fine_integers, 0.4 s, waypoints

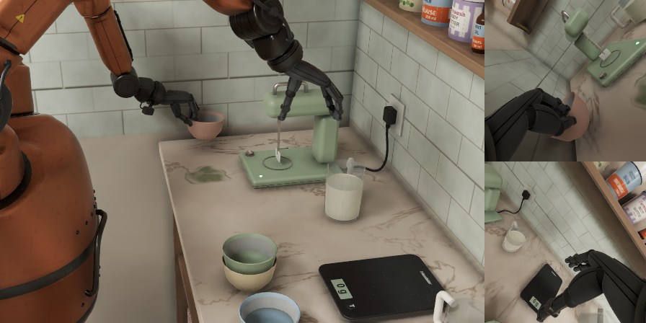R 594 -13 1218, 0 0 -100, 100 0 0, 81, tips 13 -10 103, 18 89 104, 3 90 105, -11 90 102. L 454 546 971, 38 6 -93, -91 -15 -38, 0, tips 14 -35 103, 17 -46 105, 3 -42 104, -11 -41 102. Camera 230 -1092 1698, 19 87 -46, 98 -21 1
59430,-1254,121783,22223,22205,-14,8060,1251,-1033,10330,1776,8897,10428,329,8961,10529,-1056,8988,10219,45363,54568,97082,-21572,18258,-3677,0,1412,-3516,10339,1709,-4601,10547,314,-4240,10380,-1069,-4083,10206

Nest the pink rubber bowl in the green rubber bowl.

59408,-1336,121780,22218,22212,-1,8060,1251,-1032,10330,1776,8897,10428,329,8961,10529,-1056,8988,10219,45124,46616,100492,-20189,19757,-3988,0,1615,-6089,8928,1612,-2700,9647,387,-3665,10046,-997,-3772,10061
